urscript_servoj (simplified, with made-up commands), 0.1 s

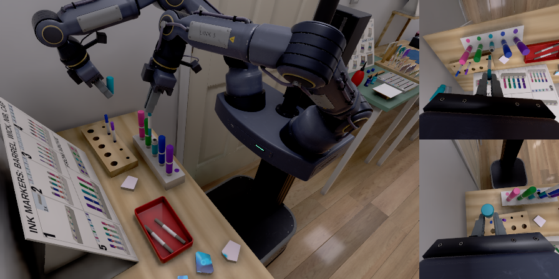R joints 1 54 -15 48 -10 103 -4, 531 -307 191, -47 3 -88, 6 100 0, 19. L joints -16 58 51 82 -70 73 62, 477 -136 221, 31 -10 -94, 32 95 1, 8. Torso joints 531. Base. Camera 760 401 631, -54 -54 -65, -77 62 12
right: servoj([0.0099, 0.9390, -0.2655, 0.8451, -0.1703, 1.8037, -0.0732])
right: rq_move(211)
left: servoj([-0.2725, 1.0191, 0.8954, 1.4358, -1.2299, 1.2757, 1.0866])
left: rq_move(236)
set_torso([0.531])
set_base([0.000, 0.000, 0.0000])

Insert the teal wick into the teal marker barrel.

right: rq_move(255)
left: servoj([-0.2458, 1.0049, 0.9014, 1.4829, -1.2173, 1.2643, 1.0836])
left: rq_move(255)
set_base([0.000, 0.000, 0.0005])
